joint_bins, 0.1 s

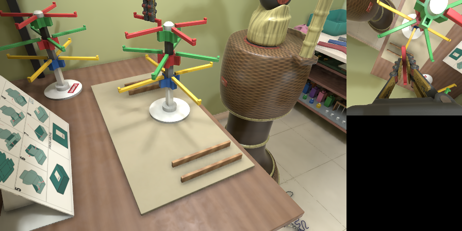R joints 5 2 19 103 0 55 43, 529 -44 369, 1 -1 -100, 74 67 0, 11. Torso joints 261. Base. Camera 685 897 634, -20 -76 -62, -97 25 0

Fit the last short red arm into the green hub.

122 125 126 127 128 134 156 1 128 128 128 128
